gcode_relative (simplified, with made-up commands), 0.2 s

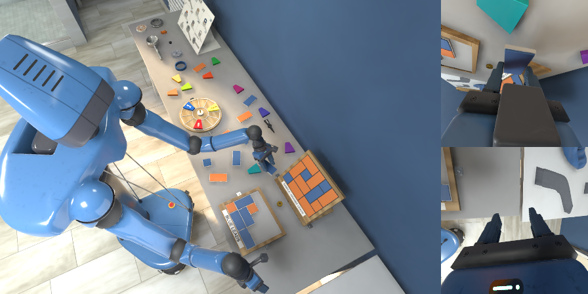R 635 -388 1008, 47 -15 -87, 57 -70 43, 59. L 706 171 907, 41 -35 -84, 67 74 1, 46. Base. Camera 514 -481 2178, -4 51 -86, 100 5 -2

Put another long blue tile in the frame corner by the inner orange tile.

T2 G91 G1 X-12.6 Y-46.4 Z0.5 A0.0 B0.0 C-6.0 S36.0
